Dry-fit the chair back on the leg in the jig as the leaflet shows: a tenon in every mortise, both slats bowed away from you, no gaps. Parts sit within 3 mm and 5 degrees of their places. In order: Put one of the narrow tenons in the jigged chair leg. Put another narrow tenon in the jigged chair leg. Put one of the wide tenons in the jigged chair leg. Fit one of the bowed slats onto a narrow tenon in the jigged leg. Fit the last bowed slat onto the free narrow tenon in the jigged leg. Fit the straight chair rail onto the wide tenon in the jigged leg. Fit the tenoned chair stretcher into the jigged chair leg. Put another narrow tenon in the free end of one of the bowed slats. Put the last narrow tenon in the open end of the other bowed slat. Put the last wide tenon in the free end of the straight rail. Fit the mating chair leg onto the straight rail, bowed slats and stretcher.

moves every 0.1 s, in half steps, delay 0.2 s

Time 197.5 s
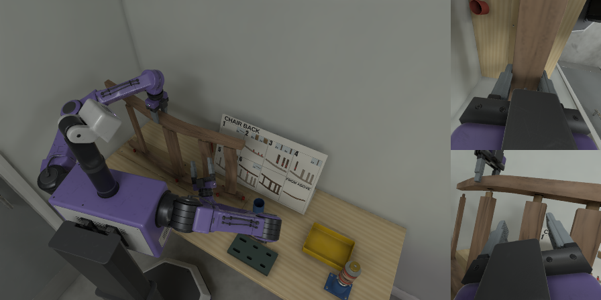C549 R466759459486449585592462492074e530744369 L419735501495600503447500415048e345700473

L501500498
hold
hold
L501496498
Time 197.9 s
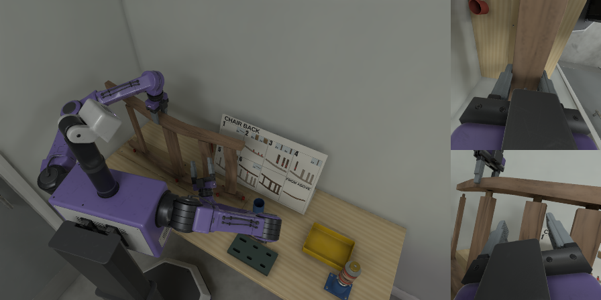C549 R465759459486449585592462492074e530744369 L419736501495600503447500415048e344701473

hold
hold
hold
hold
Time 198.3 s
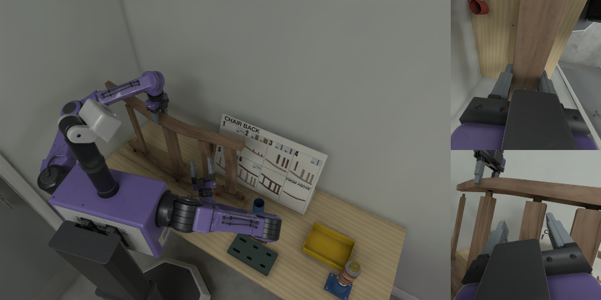C549 R465759459486449585592462492074e530744369 L419736501495600503447500415048e344701473

hold
L498494499
L498496499
L498500499
L498502499
L498504499
L499504498
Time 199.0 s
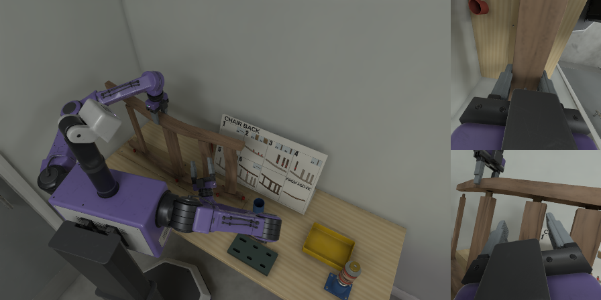C549 R465759459486449585592462492074e530744369 L419737501495600503447500415048e344701473

L499504498501500498500
L499504498
L500502500
L500502500499500498500
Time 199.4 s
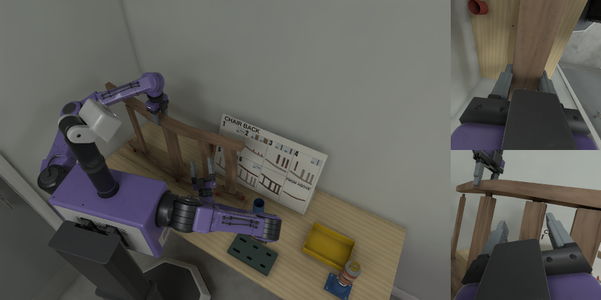C549 R466759459486449585592462492074e530744369 L419738501496600503447501415048e343703473

hold
hold
L499494498
hold
